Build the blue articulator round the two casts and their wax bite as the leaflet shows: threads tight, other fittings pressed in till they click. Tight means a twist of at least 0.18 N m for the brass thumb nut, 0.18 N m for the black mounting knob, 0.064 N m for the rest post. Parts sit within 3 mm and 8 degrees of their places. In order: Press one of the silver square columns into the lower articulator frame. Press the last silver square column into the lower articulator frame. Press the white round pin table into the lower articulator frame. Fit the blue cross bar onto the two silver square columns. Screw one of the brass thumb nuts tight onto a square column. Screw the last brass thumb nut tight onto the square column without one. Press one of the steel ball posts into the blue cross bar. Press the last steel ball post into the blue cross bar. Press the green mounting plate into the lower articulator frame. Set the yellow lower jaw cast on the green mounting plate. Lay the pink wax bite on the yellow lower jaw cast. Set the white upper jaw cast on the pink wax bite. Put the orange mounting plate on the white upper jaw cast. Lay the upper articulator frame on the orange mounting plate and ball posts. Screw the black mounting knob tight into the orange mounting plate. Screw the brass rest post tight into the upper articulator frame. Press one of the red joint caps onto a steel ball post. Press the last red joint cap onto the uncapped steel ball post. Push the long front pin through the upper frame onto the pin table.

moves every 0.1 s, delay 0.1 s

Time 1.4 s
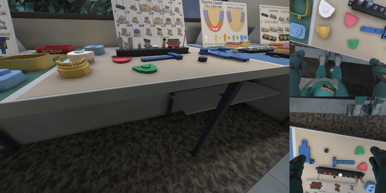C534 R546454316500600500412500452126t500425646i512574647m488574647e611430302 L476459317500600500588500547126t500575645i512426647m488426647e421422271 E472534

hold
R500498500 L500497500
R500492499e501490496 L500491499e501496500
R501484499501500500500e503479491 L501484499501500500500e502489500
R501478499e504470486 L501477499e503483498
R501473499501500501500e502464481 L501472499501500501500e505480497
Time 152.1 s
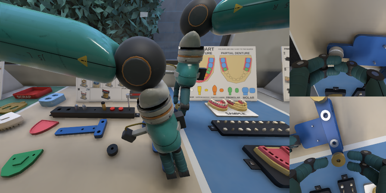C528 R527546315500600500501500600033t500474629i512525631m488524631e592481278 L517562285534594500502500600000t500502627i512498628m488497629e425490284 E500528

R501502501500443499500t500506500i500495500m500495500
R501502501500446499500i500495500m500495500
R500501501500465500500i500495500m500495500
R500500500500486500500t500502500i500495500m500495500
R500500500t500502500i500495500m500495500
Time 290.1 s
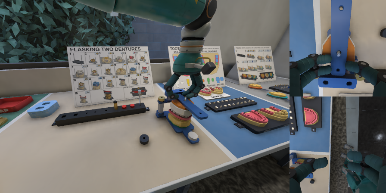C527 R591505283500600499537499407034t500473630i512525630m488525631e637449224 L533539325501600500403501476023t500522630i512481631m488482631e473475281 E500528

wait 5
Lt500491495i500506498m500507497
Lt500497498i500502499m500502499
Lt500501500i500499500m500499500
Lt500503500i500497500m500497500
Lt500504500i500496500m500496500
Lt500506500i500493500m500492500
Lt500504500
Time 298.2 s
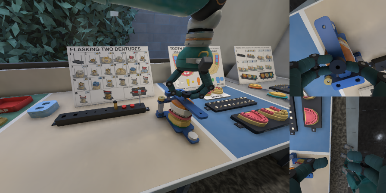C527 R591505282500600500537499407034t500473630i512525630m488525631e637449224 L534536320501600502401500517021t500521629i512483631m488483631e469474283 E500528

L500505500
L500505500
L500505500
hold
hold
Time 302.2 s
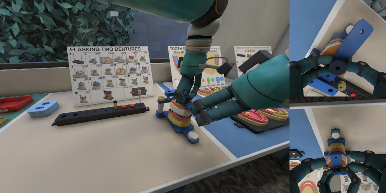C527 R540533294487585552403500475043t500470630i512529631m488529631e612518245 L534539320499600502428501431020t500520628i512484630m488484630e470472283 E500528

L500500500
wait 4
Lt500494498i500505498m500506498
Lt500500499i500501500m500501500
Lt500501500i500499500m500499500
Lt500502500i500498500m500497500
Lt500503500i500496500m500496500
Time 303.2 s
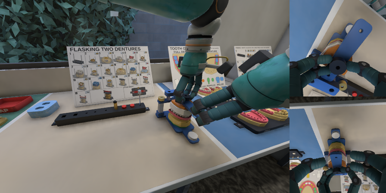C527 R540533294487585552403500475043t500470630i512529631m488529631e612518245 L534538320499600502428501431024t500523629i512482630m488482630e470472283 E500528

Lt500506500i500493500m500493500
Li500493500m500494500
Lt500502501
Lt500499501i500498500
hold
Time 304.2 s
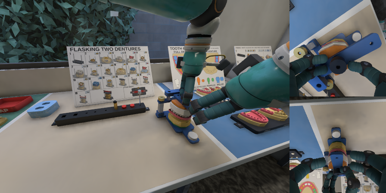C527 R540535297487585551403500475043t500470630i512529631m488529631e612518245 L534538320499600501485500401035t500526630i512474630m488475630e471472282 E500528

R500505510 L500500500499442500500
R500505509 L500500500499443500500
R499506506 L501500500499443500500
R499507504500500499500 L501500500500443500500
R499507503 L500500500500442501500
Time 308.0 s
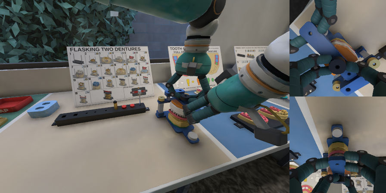C527 R539541303487585551403501475025t500477630i512519631m488520631e610520245 L534539321500600500424500565020t500520628i512482630m488484630e471473282 E500528

R500500500 L500501500501558500500m500509496
L500501500501557500500
L499501500500557500500i500511495
L499501500500557500500
L499501500501557500500
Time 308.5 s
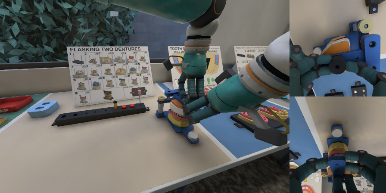C527 R539541303487585551403501475025t500477630i512519631m488520631e610520245 L534539320500600500521500598020t500520629i512482630m488484630e471472282 E500528

L499501500501557499500
L499501501501558499500
L499501501500557499500
L499501501500557500500
L499502501501557500500
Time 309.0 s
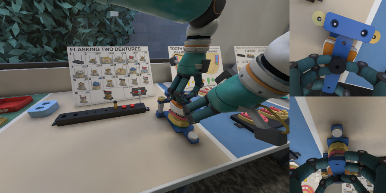C527 R539541303487585551403501475025t500477630i512519631m488520631e610520245 L534539320500600499598500519020t500520629i512482630m488484630e470472282 E500528

L499502501501557499500
L499501501501557499500
L499501502500557500500
L499501502500557500500
L499502502501557499500
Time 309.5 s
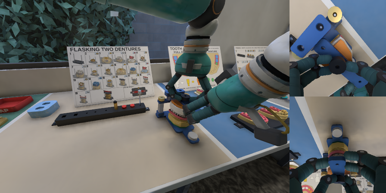C527 R539541303487585551403501475025t500477630i512519631m488520631e610520245 L534539320500600499564499423020t500520629i512482630m488484630e470472283 E500528

L499502502501557499500
L500501502500557500500
L500501501500558500500
L500502501501558499500
L500502501501557499500
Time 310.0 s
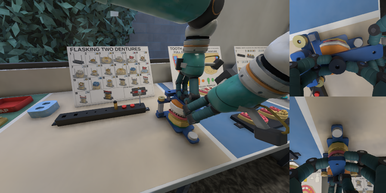C527 R539541303487585551403501475025t500477630i512519631m488520631e610520245 L534539320500600499473499404020t500520629i512482630m488484629e470472283 E500528

L500501501500544500500
L500501501500521500500
Rt500505498m500493497 L500501501500506500500
hold
hold
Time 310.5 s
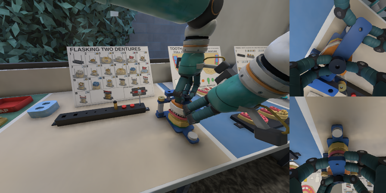C527 R539541303487585551403501475025t500477630i512519631m488520631e610520245 L534539321500600499429500430020t500520629i512482630m488484629e470472282 E500528

Lt500494497i500506498m500505498
Lt500500499i500501500m500501500
L500502500t500501500i500499500m500499500
Lt500502500i500497500m500497500
Lt500503501i500496500m500496500
L500501500t500506501i500494500m500492500
Lt500506502i500494501m500491501
Lt500506502i500497501m500492501
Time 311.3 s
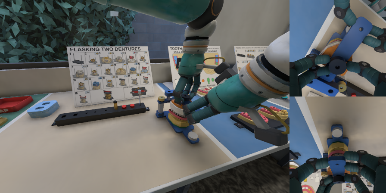C527 R539541303487585551403501475025t500477630i512519631m488520631e610520245 L534539321500600499429500429031t500525629i512477630m488478630e470472282 E500528

Lt500501500
Lt500499499
L500499500500487500500t500498499m500497502
L500497500500464501500
L500497500500448501500
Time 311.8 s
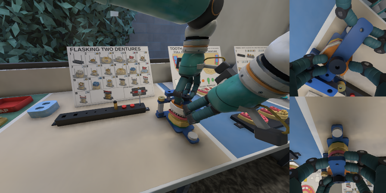C527 R539541303487585551403501475025t500477630i512519631m488519631e610520245 L534539321500600500441500420037t500527629i512475631m488472631e470472283 E500528

L501498500500443500500m500502500
L501499500500443500500
L501500500499443500500m500503499
L501500499499442500500e501504500
L500500499500442501500
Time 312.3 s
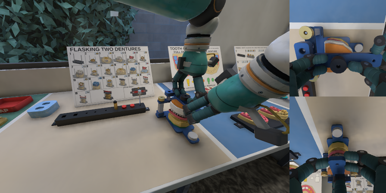C527 R539541303487585551403501475025t500477630i512519631m488519631e610520245 L534538321500600500541500409036t500527629i512475631m488474631e471472282 E500528

L500501500500443501500
L500500501500443500500
L500500500500443500500
L500500500500442500500
L500500500500442500500
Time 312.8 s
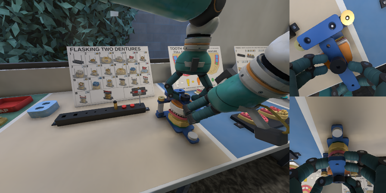C527 R539541303487585551403501475025t500477630i512519631m488519631e610520245 L534538321500600500600500492035t500527629i512475631m488474631e471472282 E500528

L500500501499442500500
L500500501499443500500
L500500500500443500500
L500500500500442500500
L500500500500442500500
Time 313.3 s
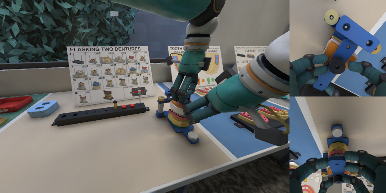C527 R539541303487585551403501475025t500477630i512519631m488519631e610520245 L534538321500600500554500584035t500527629i512475631m488474631e470472282 E500528

L500501500499442501500
L499500500499443500500
L500500500500442500500
L499500500500443500500
L500500500499443500500
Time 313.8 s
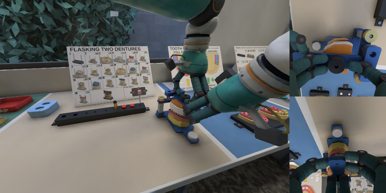C527 R539541303487585551403501475025t500477630i512519631m488519631e610520245 L534538321500600500451500587035t500527629i512475631m488474631e470471283 E500528

L500500500499442500500e500504500
L500501499500443501500t500496500i500505500m500505500
L500502499500443501500
L500500500500455500500t500496500i500505500m500505500
L500500500500478500500t500497500i500505500m500505500
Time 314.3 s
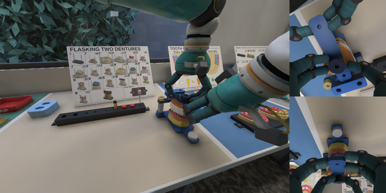C527 R539541303487585551403501475025t500477630i512519631m488519631e610520245 L534538321499600500400499501028t500524629i512478631m488478631e470472282 E500528

L499500500500494500500i500505500m500505500
Lt500497500i500500499m500505500
L500501500t500499499i500502499m500501499
Lt500494496i500507496m500505497
Lt500492495i500509496m500507496
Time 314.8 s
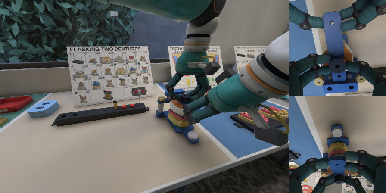C527 R539541303487585551403501475025t500477630i512519631m488519631e610520245 L534538321500600500401500490023t500521629i512481631m488482630e470472282 E500528

hold
Lt500492497i500509497m500507497
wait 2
L500501500500513500500
L500501500500536500500
L500501500500552500500
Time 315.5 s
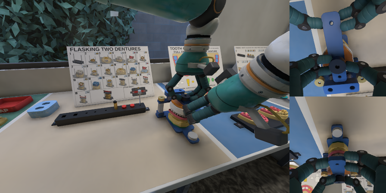C527 R539541303487585551403501475025t500477630i512519631m488519631e610520245 L534538321500600500400500505021t500521629i512482630m488483630e471472282 E500528

L500501500500557499500t500491496m500507497
L500501500501558499500t500490495i500510496m500508497
L500501500501558499500t500488494i500511495m500509496
L500501500501558500500i500512495m500510496
L500501500501558500500
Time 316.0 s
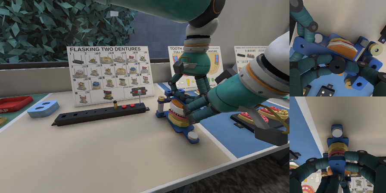C527 R539541303487585551403501475025t500477630i512519631m488519631e610520245 L534538321501600500455500589020t500520628i512482630m488483630e470472283 E500528

L500501500501558500500
L500501500500558500500
L500501500500558500500
L500501500501557499500
L499501500501558499500
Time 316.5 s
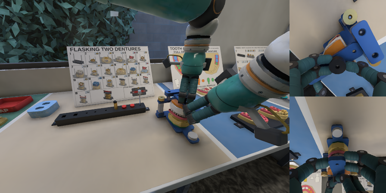C527 R539541303487585551403501475025t500477630i512519631m488519631e610520245 L534539320501600499558500582020t500520628i512482630m488484630e470472283 E500528

L499501500501558499500
L499501500501557500500
L499501500501558500500
L499501500500558499500
L499501500500558499500
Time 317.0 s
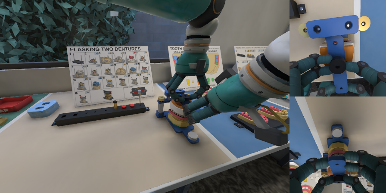C527 R539541303487585551403501475025t500477630i512519631m488520631e610520245 L534539320500600499599500488020t500521629i512483630m488484630e470472283 E500528

L499501500501558499500
L499501501501558499500
L499501501501557500500
L499501501501558500500
L499501501500558500500
